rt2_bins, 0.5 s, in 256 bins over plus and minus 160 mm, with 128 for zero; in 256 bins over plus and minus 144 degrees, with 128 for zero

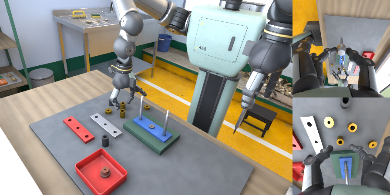R 510 -202 83, -1 0 -100, -99 12 1, 42, tips 0 -31 145, 23 103 129, 0 29 147, -23 103 129. L 518 213 296, 1 -1 -100, 99 -13 1, 20, tips 0 20 144, 23 -78 145, 0 -18 146, -23 -78 145. Base. Camera 998 221 532, -71 -46 -54, -59 81 8

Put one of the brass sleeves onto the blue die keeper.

0 129 128 112 128 128 128 187 128 132 128 128 128 128 128 124 128 128 128 128 128 128 128 128 128 128 244 128 128 128 128 128 128 128 128 128 128 128 128 128 128 128
